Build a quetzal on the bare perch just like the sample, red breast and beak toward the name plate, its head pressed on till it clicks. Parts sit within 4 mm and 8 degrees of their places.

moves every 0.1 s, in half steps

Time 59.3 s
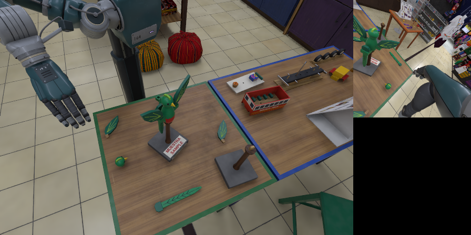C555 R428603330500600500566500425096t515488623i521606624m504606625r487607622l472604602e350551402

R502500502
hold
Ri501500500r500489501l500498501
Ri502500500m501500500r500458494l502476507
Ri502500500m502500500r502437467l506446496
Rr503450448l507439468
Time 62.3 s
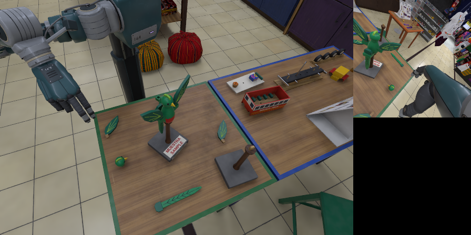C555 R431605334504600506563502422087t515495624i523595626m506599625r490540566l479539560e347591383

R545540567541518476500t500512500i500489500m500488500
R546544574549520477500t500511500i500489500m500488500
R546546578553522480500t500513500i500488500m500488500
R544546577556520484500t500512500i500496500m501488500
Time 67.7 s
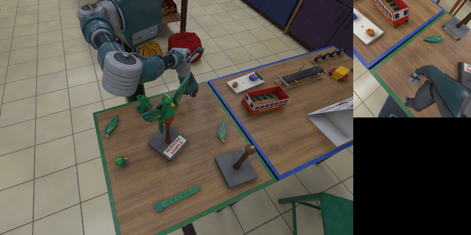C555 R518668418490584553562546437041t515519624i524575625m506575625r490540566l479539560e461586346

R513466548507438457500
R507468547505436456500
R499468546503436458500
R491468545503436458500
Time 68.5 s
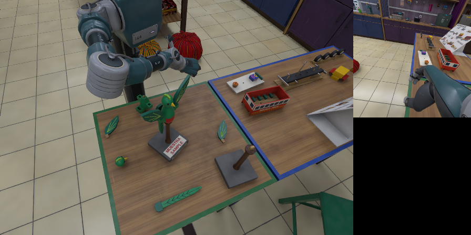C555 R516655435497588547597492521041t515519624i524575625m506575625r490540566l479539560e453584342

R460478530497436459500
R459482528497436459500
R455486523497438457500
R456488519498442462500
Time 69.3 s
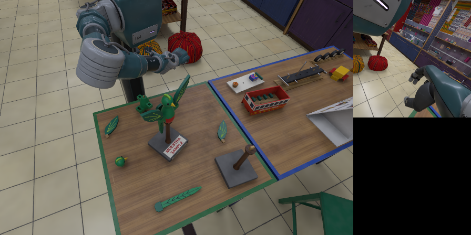C555 R503650441506590544555460573041t515519624i524575625m506575625r490540566l479539560e452575343

hold
hold
R477498505498476484500
R455498505498450468500e496486502
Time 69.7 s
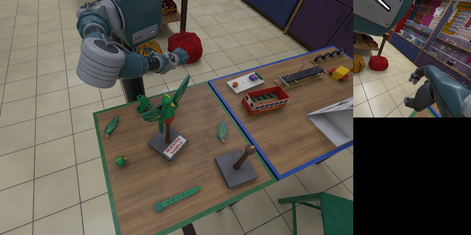C555 R502650442507589544549458576041t515519624i524575625m506575625r490540566l479539560e452575343

R445498504497438459500e494490501
R444500500497436457500e496488502
R444502496499436460500
R445504490499434460500
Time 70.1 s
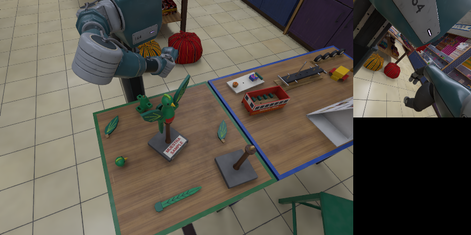C555 R490650442515587547497453588041t515519624i524575625m506575625r490540566l479539560e451572343

R445508484500434462500
R446510480500434462500
R448512476500434464500
R451512470500432466500
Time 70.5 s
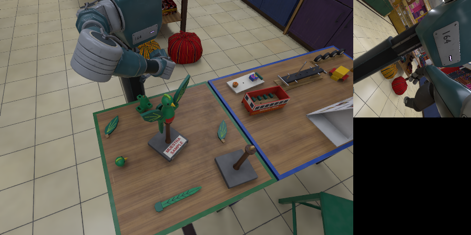C555 R479652437516583554445462574041t515519624i524575625m506575625r490540566l479539560e451570344

R454512465502430468500
R456514463504430468500
R458514459503430470500e502508498
R461514453501428472500e504508500
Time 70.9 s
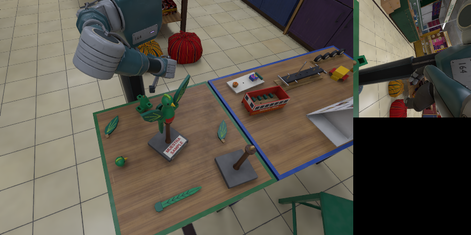C555 R469655430506579561409479536041t515519624i524575625m506575625r490540566l479539560e452570344

R467514450501428476500e502516496
R472512448502426480500e508510499
R476510445502426484500e519496508
R480508445500428486500
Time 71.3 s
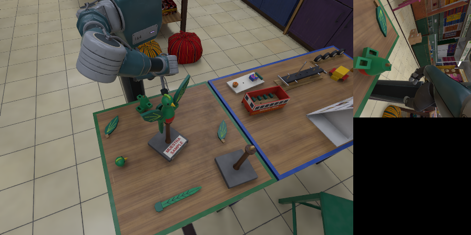C555 R462657418487578561401496484041t515519624i524575625m506575625r490540566l479539560e454571345

R486504450499434490500
R487502454499440494500
R491500459496448498500
R494500467496456500500
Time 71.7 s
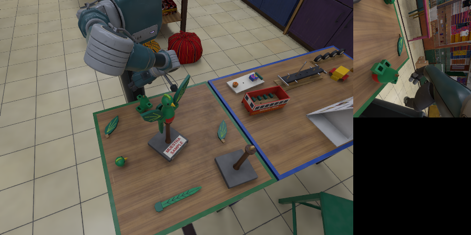C555 R458658407467580550417501444041t515519624i524575625m506575625r490540566l479539560e458568348

R497500475496464500500e522486515
R498498482498472500500
R499498492498484500500
hold
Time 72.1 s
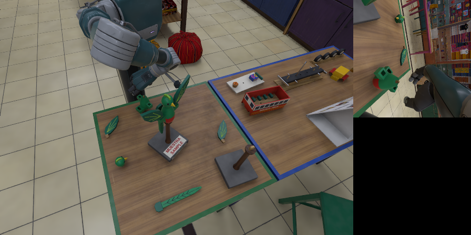C555 R457658402458581541431501428041t515519624i524575625m506575625r490540566l479539560e462566350

hold
hold
R504506504
R504512504
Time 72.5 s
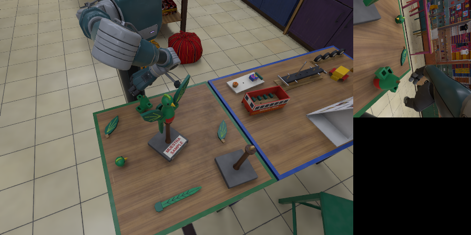C555 R457659403458581541431500428041t515519624i524575625m506575625r490540566l479539560e462567350

R504520504
R502526504
R502534504e507540493
R502540502e501552488
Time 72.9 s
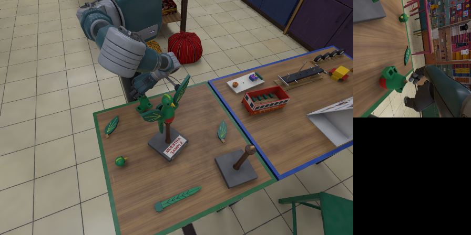C555 R457665403458581541431500428041t515519624i524575625m506575625r490540566l479539560e464572350

R500540502e497554488
R500536502e495550489
R500528504498500500500e495544491
R500520504e495534493
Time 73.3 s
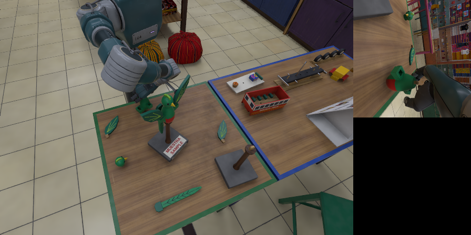C555 R457672403457581541431500428041t515519624i524575625m506575625r490540566l479539560e464583347

R500514502
R502510502
hold
hold
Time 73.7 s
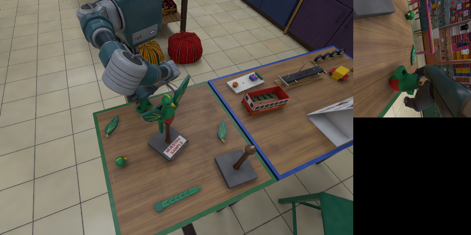C555 R458674403458581541430500428041t515519624i524575625m506575625r490540566l479539560e464586347

Rt500504500i500497500m500497500
Rt500506500i500495500m500495500
R500500502t500506500i500495500m500495500
Rt500505500i500495500m500495500
Rt500504500i500495500m500495500
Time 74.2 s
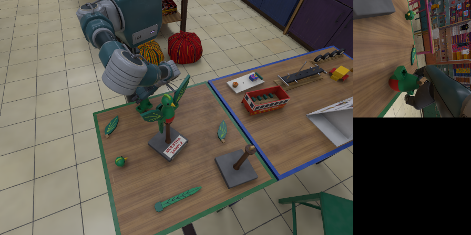C555 R457674403458581541430500428029t515525624i524569625m506569625r490540566l479539560e464586347

Rt500504500i500495500m500495500
Rt500505500i500495500m500495500
Rt500505500i500495500m500495500
Rt500505500i500495500m500495500
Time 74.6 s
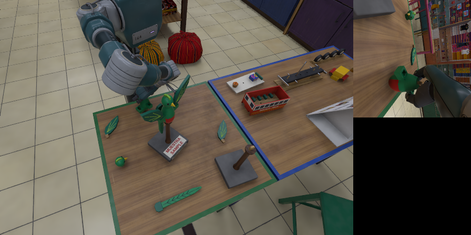C555 R457674403458581541430500428020t515529625i524564626m506564626r490540566l479539560e464586347

Rt500506498i500497499m500497499
Rt501517494i499493497m500493496r500500497l500501498
Rt503527489i498488495m499489494l501500497
R500498504t503528489i498487495m499488494r500500497l501501497
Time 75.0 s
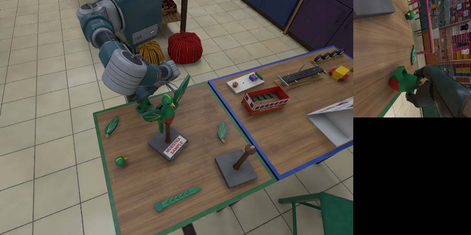C555 R458674403458581541430500428017t515531624i524563625m506563625r490540564l479539558e464586347

R500490504i498486495m499487494r500500497l501501498
R500482502r500500497l500500498
R500472502r500500497l500500498
R500468502i497486495r500500497l500500498
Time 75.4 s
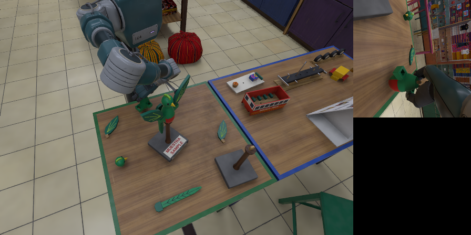C555 R457671403458581541430500428016t515531624i524563625m506563625r490540560l479540555e463583347

R500476502
Rr500501497l500501498
hold
hold
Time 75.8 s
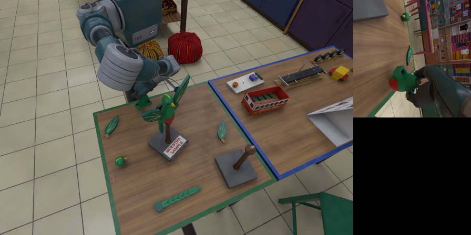C555 R457668403458581541431500428016t515531624i523563625m506562625r490541557l478541552e462581347

R502478504r499501499l500501498
R502456504
R500446502
R500448502r500502499
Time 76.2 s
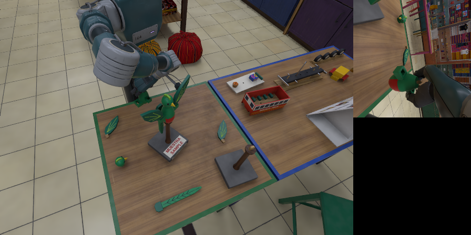C555 R457661403458581540431500428016t515531624i523563625m506562625r490542556l478542551e460576346

R500454502
R500462504
R500478504
hold
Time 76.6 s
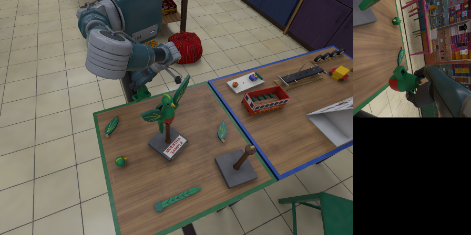C555 R457653403458581540431500428016t515531624i523563625m506562625r490543556l478542551e457571346

hold
hold
B502504500
B507515501
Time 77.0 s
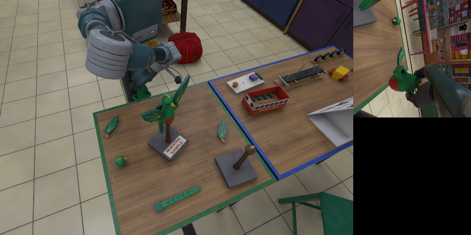C555 R458653403458581541431500428016t515531624i523563625m506562625r490543556l478542551e457571346

B514529503
B519540504
B521544504
B519539503
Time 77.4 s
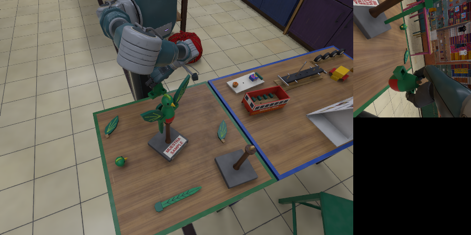C555 R477653409457581540431499427016t515531624i523563625m506562625r490543556l478542551e475571351

B512525502
hold
hold
hold
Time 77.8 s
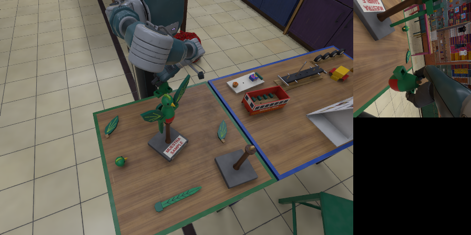C555 R480653410457581540432500427016t515531624i523563625m506562625r490543556l478542551e481571353

hold
R508500503
hold
hold
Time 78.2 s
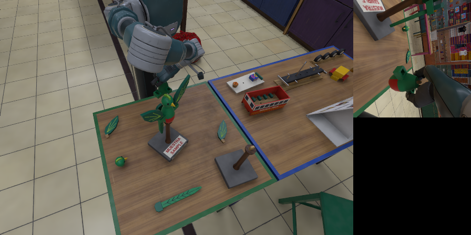C555 R481653410457581540432500427016t515531624i523563625m506562625r490543556l478542551e481571353

hold
hold
hold
R526492499502490498500
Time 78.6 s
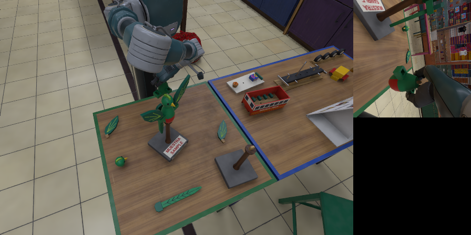C555 R481653409457581540432500427016t515531624i523563625m506562625r490543556l478542551e481571353

R553484492504480498500
R578478483504474498500t502527489m500488495
R590476472504470496500e530478523
R596472456506468497500e527456531
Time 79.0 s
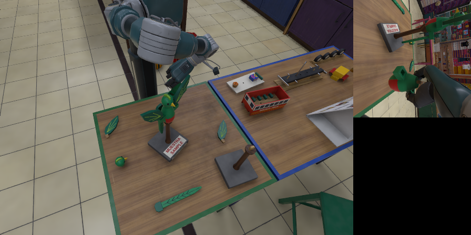C555 R498648404451580534448505415016t515532624i523563625m507563625r490543556l478542551e487568357

R595468444506468499500e519458526
R590464436506470499500e508474515
R583462429504472498500e501486506
R575460422502474498500e496486504
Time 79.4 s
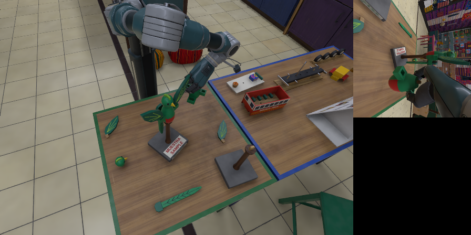C555 R516641389445579527468509406016t515532624i523563625m507563625r490543556l478542551e489562361

R570458419502476498500e497472512
R566456417502478496500e498460518
R562454412500476496500e496468514
R557452410498476496500e493482505
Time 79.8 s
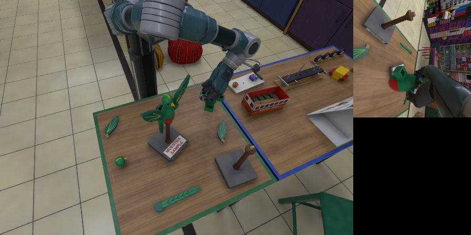C555 R530632370443580519484512402016t515532624i523563625m507563625r490543556l478542551e489556364

R553454407498476496500e494490501
R549454405496476496500
R547456407496476496500
R545456404494476495500
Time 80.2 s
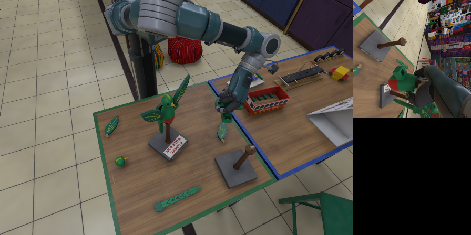C555 R540622350443582508501511401016t515532624i523563625m507563625r490543556l478542551e488554364

R543456404493474495500e498506496
R541458402491472495500
R541462402491472495500
R539470408490474497500
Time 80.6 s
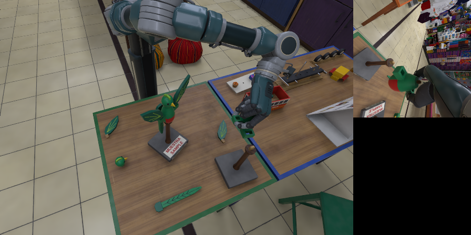C555 R549614328446584493520505402016t515532624i523563625m507563625r490543556l478542551e488555364

R536480417490476497500e509524493
R532498433491478495500e506532487
R524516450493484495500e506534487
R513532473494490497500
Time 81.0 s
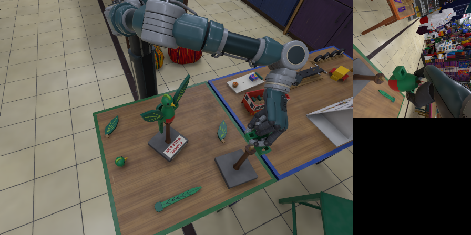C555 R555615314449584482533500405016t515532624i523563625m507563625r490543556l478542551e490560362

R505536493
R500524502
hold
hold
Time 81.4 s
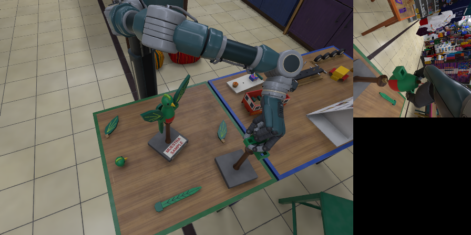C555 R555620313449584481534499406016t515532624i523563625m507563625r490543556l478542551e490562361

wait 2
R500500504
R501502506500500498500
R501506508500498496500
R503508508500498496500
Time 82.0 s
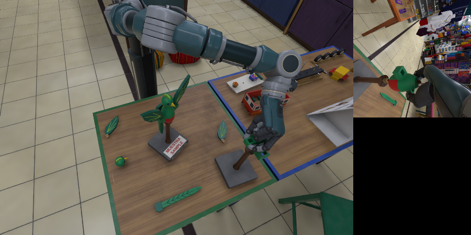C555 R555620314451585481534498406016t515532624i523563625m507563625r490543556l478542551e489562360

R501508506500498496500
R501508506500498496500
R502506504
R502508504
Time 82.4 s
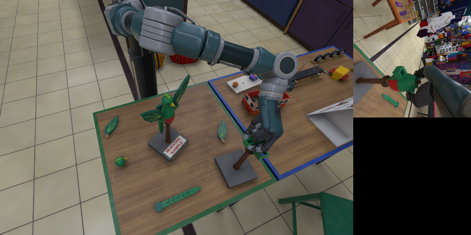C555 R556622314453586480535498406016t515532624i523563625m507563625r490543556l478542551e488563360

R500510504
R500510504t503526490m499487495
R500510504
R500510504
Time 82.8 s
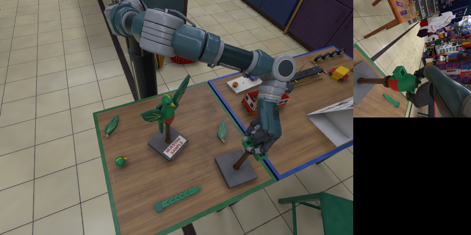C555 R556625314453586480535498406016t515532624i523563625m507563625r490543556l478542551e489564359

R500510504e502516496
R500510504e503520494
R500512504e503520494
R500510504e503518494
